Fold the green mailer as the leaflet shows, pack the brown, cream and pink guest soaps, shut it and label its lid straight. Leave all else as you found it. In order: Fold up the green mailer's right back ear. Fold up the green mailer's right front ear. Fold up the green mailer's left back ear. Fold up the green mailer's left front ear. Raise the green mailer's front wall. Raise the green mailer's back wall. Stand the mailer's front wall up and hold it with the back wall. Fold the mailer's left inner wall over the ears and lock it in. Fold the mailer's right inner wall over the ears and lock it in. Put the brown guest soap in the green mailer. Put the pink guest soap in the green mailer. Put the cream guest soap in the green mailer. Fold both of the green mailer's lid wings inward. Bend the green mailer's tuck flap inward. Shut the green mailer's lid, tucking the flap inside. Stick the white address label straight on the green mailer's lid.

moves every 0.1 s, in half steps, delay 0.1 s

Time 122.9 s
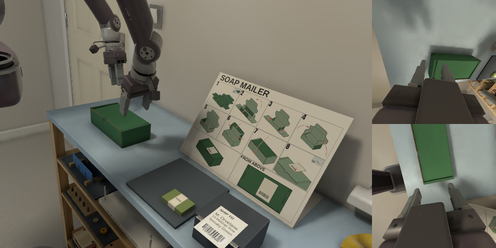C525 R467580444479592532574494567070e450469399 L440581509517597482565475428040e396476485

L496496494500500500500 B463487497
B458486497
L496492490 B462488497
B474491498
B490496499
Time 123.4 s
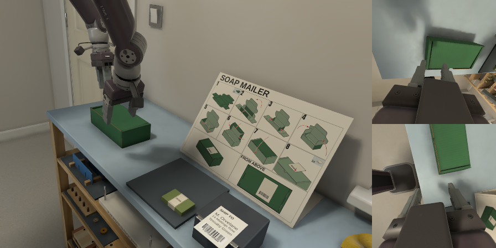C525 R458579425480592533575493566070e441469382 L432580491517597482564475428040e388476469

hold
hold
hold
hold
hold
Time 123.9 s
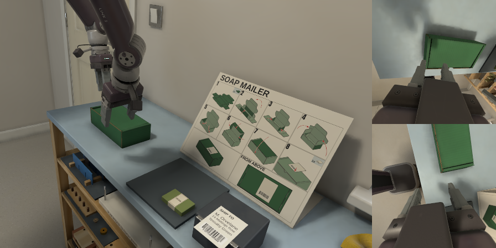C525 R459581425479592532575494566070e440469380 L432582491517597481564474428040e387477467

hold
hold
hold
hold
R525494451485468468460 L502498500500500500485
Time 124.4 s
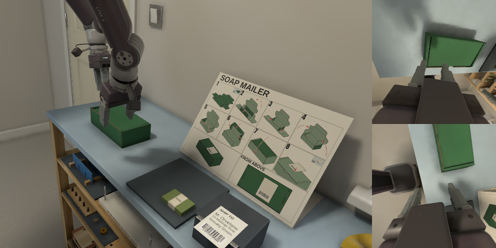C525 R458580424479592532575494566070e440469380 L432582490517597481564475428040e387477466

R555488404470438439500 L506500502
R567484394474442431500 L508502504500498500500
R569486396488462436500 L510502508
R565486400504502448500 L510502506
R563488398521540457500 L510502506500498498500
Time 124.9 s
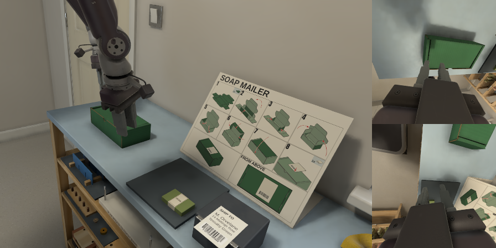C525 R471578403515598516538480590030e436461373 L434582491517597481565475428025e388479467

R561494394529554463500 L508502506
R557500392529556463500 L508502506
R555502396527556461500e523534459 L510500506502498500500
R551504398525552459500 L508502506
R547510403521538457500e537562459 Le502506502
